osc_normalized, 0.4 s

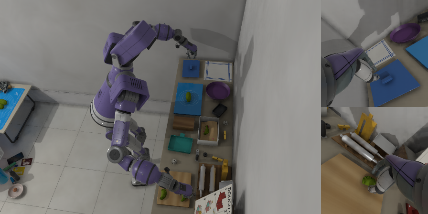R 252 -614 37, 0 0 -100, 96 -28 0, 40, tips 15 19 124, 24 74 125, 6 74 125, -10 40 66. L 551 386 127, 0 0 -100, -96 29 0, 5, tips 15 -33 125, 15 -61 126, 6 -44 74, -10 -40 66. Base. Camera 74 -1239 1631, 8 62 -78, 98 -19 -5

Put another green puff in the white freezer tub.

[0.000, -0.001, -0.059, 0.000, 0.000, 0.000, 0.17, 0.000, 0.000, 0.000, 0.000, 0.000, 0.000, 0.000, 0.000, 0.000, 0.000, 0.000, 0.000, 0.000, 0.000, 0.000, 0.000, 0.000, 0.000, 0.89, 0.000, 0.000, 0.000, 0.000, 0.000, 0.000, 0.000, 0.000, 0.000, 0.000, 0.000, 0.000, 0.000, 0.000, 0.000]
